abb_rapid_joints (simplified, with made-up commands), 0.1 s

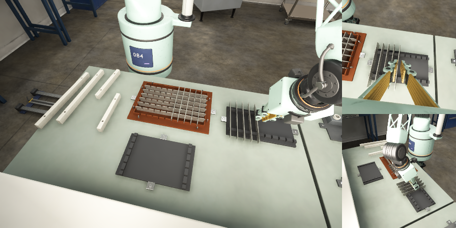R joints -46 50 98 23 53 29, 456 585 73, -42 0 -91, 1 100 0, 13. Torso joints 198. Camera 909 311 581, -60 -10 -79, -20 98 3
MoveAbsJ [-45.7,49.8,97.8,22.7,52.6,29.0], v10, fine, tool0;
g_MoveTo 13.0;
Set_torso [198.4];

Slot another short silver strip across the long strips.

MoveAbsJ [-45.7,50.2,98.2,23.0,51.8,28.6], v20, fine, tool0;
